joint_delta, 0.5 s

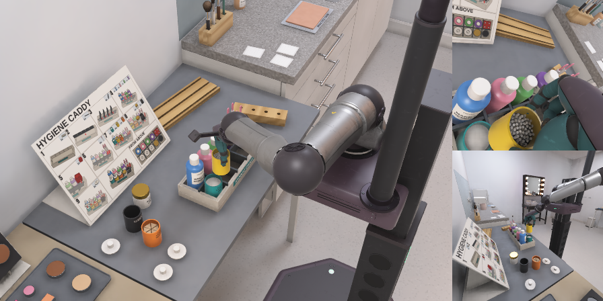R joints -87 75 -68 128 79 28 19, 409 68 180, 0 0 -100, 66 -75 0, 31, tips 15 15 124, 16 77 125, 7 44 63, -10 42 56, -22 41 51. Torso joints 816. Base. Camera -170 1067 1357, 35 -61 -71, -87 -49 0

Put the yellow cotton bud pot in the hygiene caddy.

R600544582466622446418485t501513498i501487498m500500500r500500500l500500500 B500500500
